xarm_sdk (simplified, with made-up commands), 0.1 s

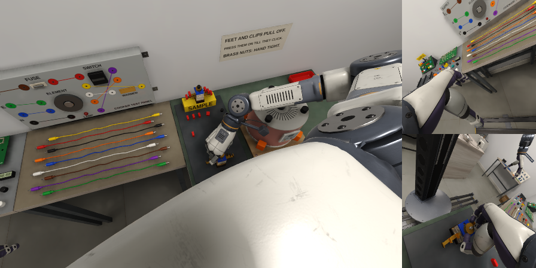R 307 -258 848, 0 1 -100, -26 97 1, 17, tips 17 24 107, 17 70 108, 6 43 74, -10 40 66, -21 39 60. L 319 379 932, 0 0 -100, -100 0 0, 96, tips 15 12 123, 21 -106 124, 4 -106 125, -13 -107 122, -28 -104 102. Base. Head -34 60. Camera 105 -37 1525, 41 -28 -87, -56 -83 0
right.set_servo_cartesian([306.6, -257.6, 848.4, 179.6, -0.1, -164.8])
right.set_gripper_position(154)
right.move_thumb(17.0, 24.1, 106.8)
right.move_index(17.0, 69.7, 107.6)
right.move_middle(6.3, 43.3, 74.4)
right.move_ring(-10.1, 39.7, 65.9)
right.move_little(-21.1, 38.8, 59.6)
left.set_servo_cartesian([318.6, 379.4, 932.3, 180.0, 0.0, -90.0])
left.set_gripper_position(850)
left.move_thumb(15.1, 12.0, 123.1)
left.move_index(21.1, -105.7, 124.2)
left.move_middle(4.0, -106.2, 125.3)
left.move_ring(-12.5, -106.9, 121.5)
left.move_little(-28.1, -104.4, 102.2)
base.move(0.0, 0.0, 0.0)
head.move(-34.1, 60.3)

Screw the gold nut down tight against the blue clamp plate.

right.set_servo_cartesian([306.8, -257.9, 848.4, 179.6, -0.2, -164.9])
right.set_gripper_position(70)
right.move_thumb(17.5, 32.2, 104.3)
right.move_index(18.1, 62.4, 105.2)
right.move_middle(6.3, 43.3, 72.4)
right.move_ring(-10.2, 39.7, 65.5)
right.move_little(-21.0, 39.2, 58.6)
left.set_servo_cartesian([319.0, 379.7, 931.9, 180.0, 0.0, -90.0])
base.move(-0.1, -0.1, 0.0)
head.move(-34.2, 60.2)
